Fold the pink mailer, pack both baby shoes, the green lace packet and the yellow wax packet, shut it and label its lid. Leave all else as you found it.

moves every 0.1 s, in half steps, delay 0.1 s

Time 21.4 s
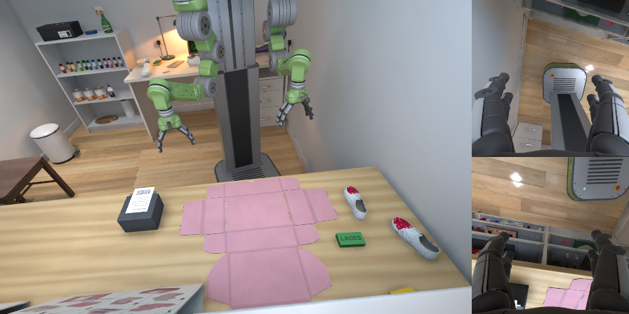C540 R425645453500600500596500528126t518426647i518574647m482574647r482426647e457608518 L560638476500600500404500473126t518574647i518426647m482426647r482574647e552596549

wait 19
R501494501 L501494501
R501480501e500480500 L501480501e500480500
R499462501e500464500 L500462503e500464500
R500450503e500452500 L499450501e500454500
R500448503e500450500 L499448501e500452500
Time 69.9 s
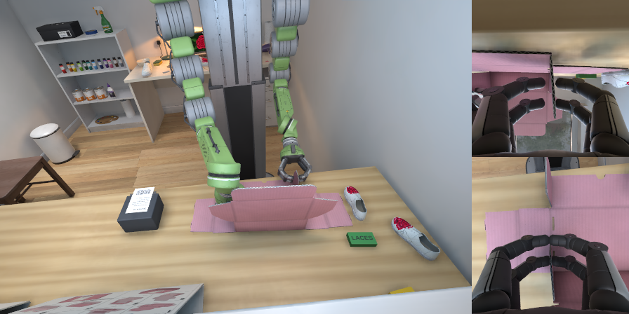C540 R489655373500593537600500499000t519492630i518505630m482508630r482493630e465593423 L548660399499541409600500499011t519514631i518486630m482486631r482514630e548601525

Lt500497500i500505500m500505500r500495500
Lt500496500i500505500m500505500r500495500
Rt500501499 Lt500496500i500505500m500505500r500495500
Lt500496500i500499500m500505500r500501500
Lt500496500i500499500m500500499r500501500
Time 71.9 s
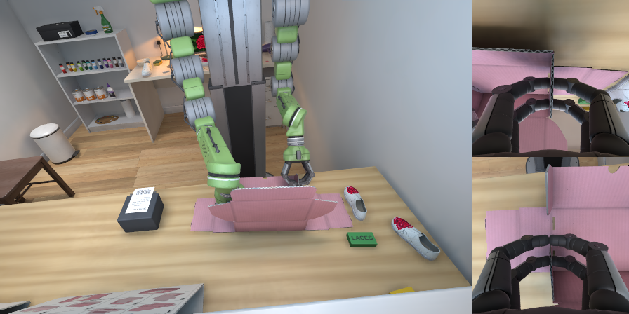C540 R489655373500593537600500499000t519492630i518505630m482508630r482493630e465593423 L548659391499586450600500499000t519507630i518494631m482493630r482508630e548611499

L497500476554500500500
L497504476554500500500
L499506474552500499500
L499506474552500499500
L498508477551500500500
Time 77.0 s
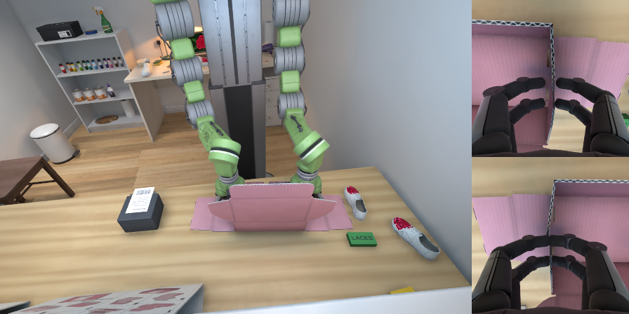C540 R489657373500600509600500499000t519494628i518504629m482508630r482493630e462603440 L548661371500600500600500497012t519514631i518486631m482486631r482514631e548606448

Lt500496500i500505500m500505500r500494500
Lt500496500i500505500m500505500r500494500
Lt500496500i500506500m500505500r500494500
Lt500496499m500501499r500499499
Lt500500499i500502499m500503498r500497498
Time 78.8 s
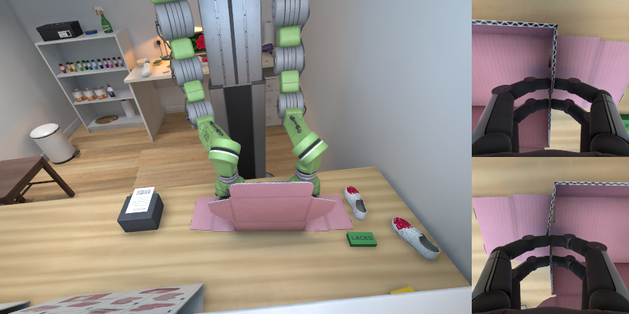C540 R489657373500600509600500499000t519494628i518504629m482508630r482493630e462603440 L547662371500600499600500497000t519509629i518494629m482493630r482507630e548606448

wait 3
R499500501t500511493i500482487m500480486r500520486
R499498501t500503497i500492493m500489492r500510492
R499494501t500491501i500509499m500505498r500494498
R500486500t500484503i500518501m500515500r500484500
R500474500t500485504i500518502m500517501r500482501 L500516506
R497464503497502500500t500499501i500504502m500504502r500495502 L500522506
R478458506490504498500t500499500i500503501m500502501r500498501 L500526506
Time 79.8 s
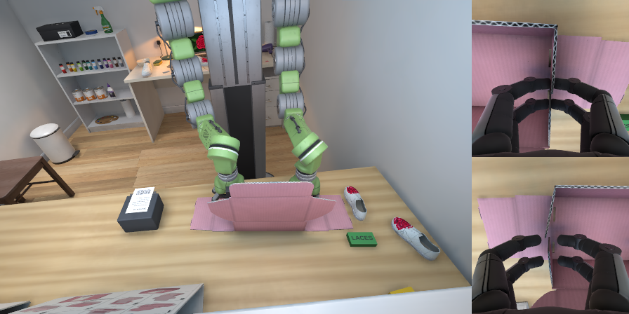C540 R488653374500600508600500499024t519480631i518519630m482521630r482479630e462602440 L547663371500600499600500496000t519509629i518494629m482493630r482507630e548606448

R456460510485508495500t500495500i500506500m500505500r500495500 L500526506
R426476510486506491500t500487501i500513500m500512500r500488500 L500526506i500506498r500491495
R406496509494504487500r500490500 L498524504
R398514506499500487500 L498522504
R401528503501500489500
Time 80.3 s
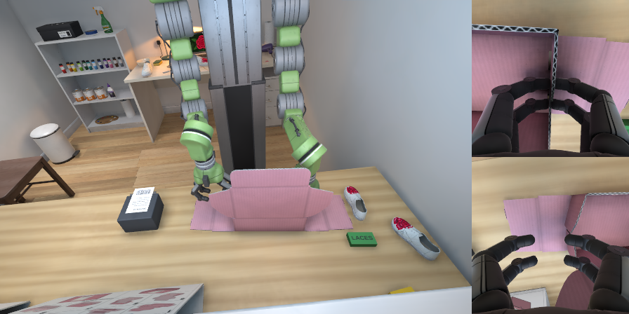C540 R470648376509600499599491495045t519469632i518530630m482530631r482470631e453606449 L547666372500600499600500496000t519509629i518494629m482492630r482507630e548607449

R418544504t500499499
R436558504t500500499
R455556503
R467544502
R484524501
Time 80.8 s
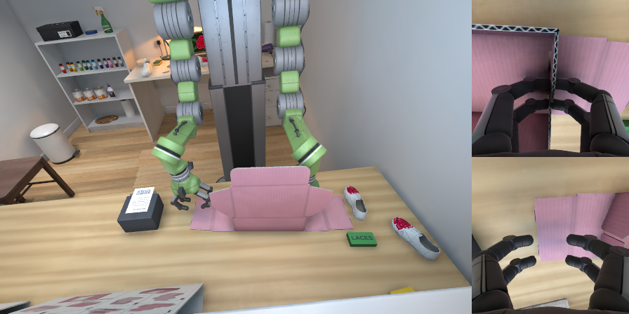C540 R454661376512599500599488495046t519469631i518531630m482531631r482469631e449609453 L547666372500600499600500496000t519509629i518494629m482492630r482507630e548607449

hold
R500500500500500500500
hold
hold
R501522501
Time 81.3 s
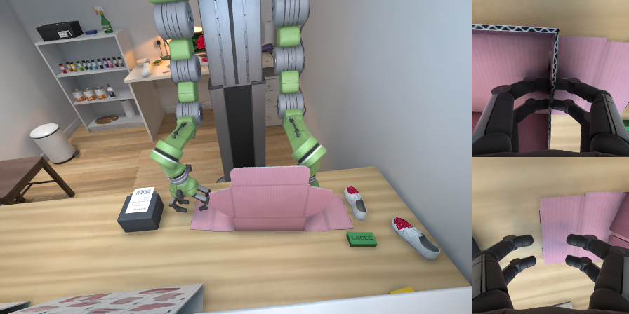C540 R453662376512599500599488495046t519469631i518531630m482531631r482469631e449609453 L547666372500600499600500496000t519509629i518494629m482492630r482507630e548607449

R503542500
R503546500
R503536500
R503522500
R506512500
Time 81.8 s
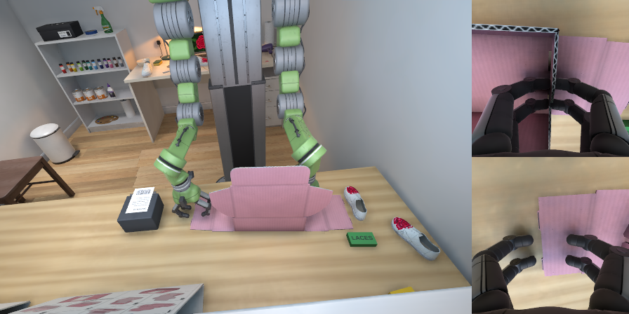C540 R454671376512599500599488495046t519469631i518531630m482531631r482469631e449610453 L547666372500600499600499496000t519509629i518494629m482492630r482507630e548607449

R513504499
R518502500
R521502500
R518502500
R514498501
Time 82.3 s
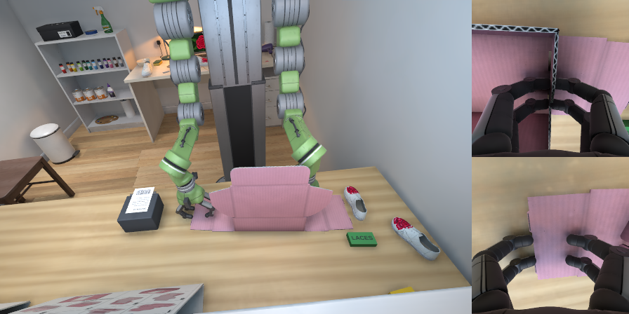C540 R457671376512599499599488495048t519467631i518531630m482531631r482468631e450610453 L547666372501600499600499496000t519509629i518494629m482492630r482507630e548607449

R511496501t499502500r500501500
R508492500r500502500
R507488499i500497499m500497499r500504499
R507484499t500506498i500494498m500494498r500508498 Lt500497500m500509495
R510480499t501507498i500493498m500493498r500509498
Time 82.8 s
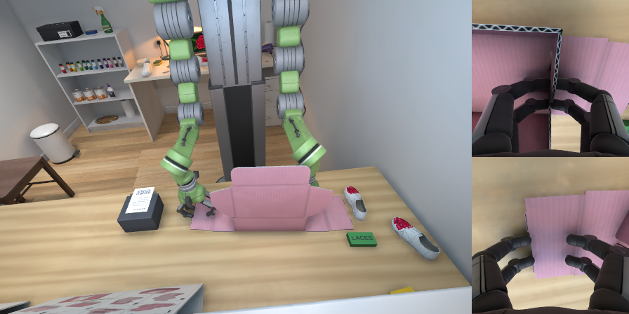C540 R458669376512599500599488495046t518466632i518528629m482529630r482467631e450610453 L547666371501600499600499496000t519509629i518494629m482492630r482507630e548607449

R513476499m500494499
R516472499i500498500m500498500r500506498
R518470500t500503499i500501501m500501501r500504499
R521470500t500502499i500502501m500503501r500503499
R524470500i500503501m500503501r500502499
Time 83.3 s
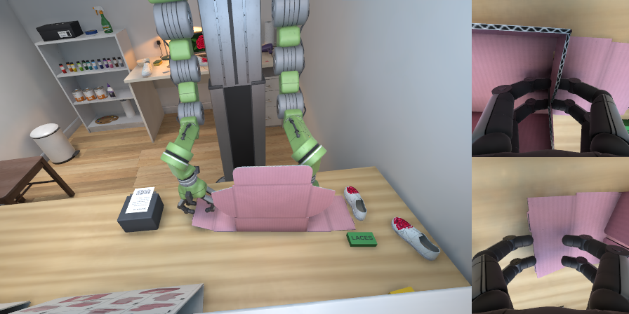C540 R461662376512599499599488495041t519468631i518525629m482525629r482469630e450609453 L547666371501600499600499497000t519510630i518494630m482492630r482508630e548607449

R527470500i500503501m500503501r500502500
R533470500t500502500r500502500
R530474500 Lt500496498i500505498
R496490501499500493500i500501500m500501500r500502500
R455508503499500487500t500503499i500499499m500499499r500504499
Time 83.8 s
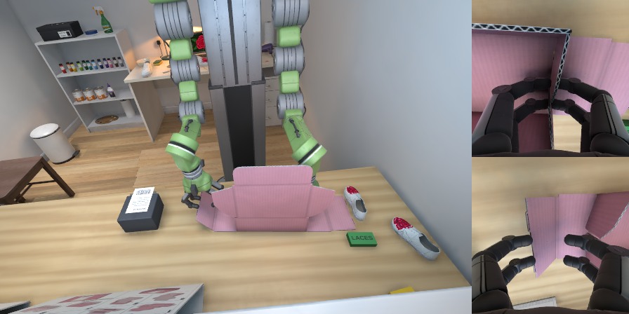C540 R465656376513599499599487495043t519469631i518528630m482528630r482469631e451608452 L547666371500600499600500497000t519509630i518494630m482492630r482508630e548607449

R435530505499500484500t500504498i500496498m500496498r500506498
R437546505499500484500t500505498i500493498m500493498r500508497
R456556505t500505501i500498502m500498502r500503501
R477556502t500502500i500498500m500498500r500503500
R508538500t500506498i500491497m500491497r500509497
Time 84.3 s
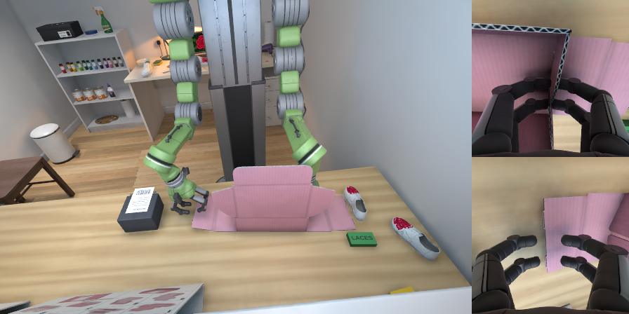C540 R453668376523597499597477495033t519475630i518524630m482524630r482476630e447609453 L547666371501600499600499497000t519509630i518494630m482492630r482508630e548607449

R531518499t500502501i500499501m500499501r500501501
R547504498t500503500i500495499m500495499r500505499
R551498497t500499502i500504503m500504503r500496503
R554490497499500493500
R547480498499500487500
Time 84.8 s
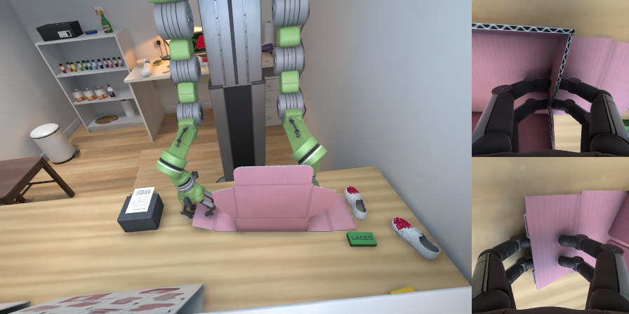C540 R463669376524597499597476495028t519477630i518521630m482521630r482478630e449609453 L547666371501600499600499497000t519510630i518494630m482492630r482508630e548607449

R541470501498500480500m500502500
R535464500498500480500i500501500
R536458498499500487500
R538454498500500497500
R544452498501500504500
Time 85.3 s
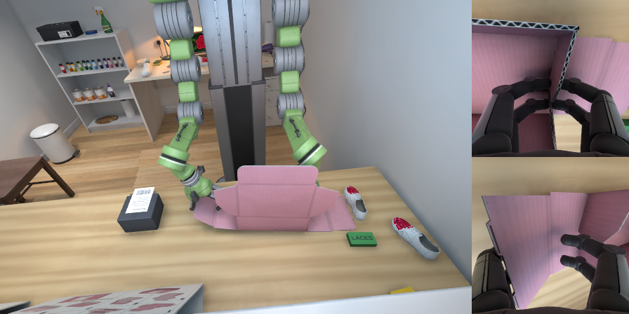C540 R473660375534594498594466495031t519476631i518523631m482523630r482475631e450609453 L547666371501600499600499497000t519510630i518494630m482493629r482508630e548607449

R550452498501500510500t499502499
R554456497501500513500r500502500
R558462496501500516500 L498514507
R558470496502500517500t500502499r500502499
R555476499501500516500r500502499
